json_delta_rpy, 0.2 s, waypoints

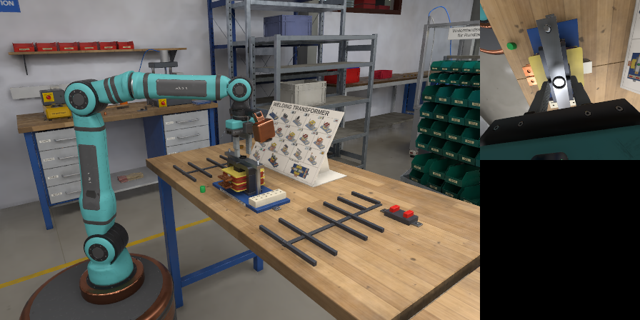R 406 -460 149, 0 0 -100, 98 -20 0, 40. Base. Camera -443 -1233 495, 70 65 -31, 67 -74 -3

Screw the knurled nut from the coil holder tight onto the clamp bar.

{"arm": {"position": {"x": 20.9, "y": 14.7, "z": 16.0}, "rotation": {"roll": 0.1, "pitch": 0.0, "yaw": 22.7}, "grip": 0.41}, "base": {"forward": 0.0, "left": -0.1, "turn_left": 0.0}}
